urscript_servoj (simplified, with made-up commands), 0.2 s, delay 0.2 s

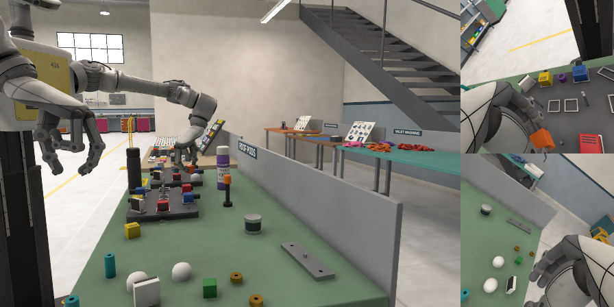R joints 36 88 -42 122 68 -49 32, 594 -393 259, 1 1 -100, 94 34 1, 28, tips 15 29 134, 25 73 136, 7 72 135, -11 43 71. L joints 62 59 -67 110 102 -70 -60, 545 192 147, 7 16 -98, 47 87 18, 22, tips 15 -29 134, 26 -67 135, 7 -68 135, -11 -46 60. Torso joints 762. Base. Camera 982 -786 349, -27 95 -15, 96 27 -1
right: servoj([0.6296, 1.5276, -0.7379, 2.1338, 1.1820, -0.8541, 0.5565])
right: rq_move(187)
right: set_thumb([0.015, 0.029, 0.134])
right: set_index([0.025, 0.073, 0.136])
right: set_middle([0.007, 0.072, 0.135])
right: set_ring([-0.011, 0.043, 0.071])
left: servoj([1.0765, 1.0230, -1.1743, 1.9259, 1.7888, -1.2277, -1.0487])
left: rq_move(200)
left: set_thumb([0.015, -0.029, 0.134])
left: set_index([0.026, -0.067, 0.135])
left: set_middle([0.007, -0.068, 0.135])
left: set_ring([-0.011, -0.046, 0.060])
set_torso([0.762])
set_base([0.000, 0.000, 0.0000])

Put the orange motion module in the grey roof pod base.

right: servoj([0.6278, 1.5256, -0.7390, 2.1328, 1.1783, -0.8527, 0.5572])
right: rq_move(186)
right: set_thumb([0.015, 0.028, 0.134])
right: set_index([0.024, 0.073, 0.136])
right: set_middle([0.007, 0.073, 0.135])
left: servoj([1.0624, 0.9986, -1.2318, 2.0309, 1.7672, -1.2814, -1.2182])
left: rq_move(236)
left: set_thumb([0.014, -0.040, 0.131])
left: set_index([0.025, -0.061, 0.134])
left: set_middle([0.007, -0.063, 0.133])
left: set_ring([-0.011, -0.045, 0.061])
set_torso([0.763])
set_base([0.000, 0.000, -0.0003])
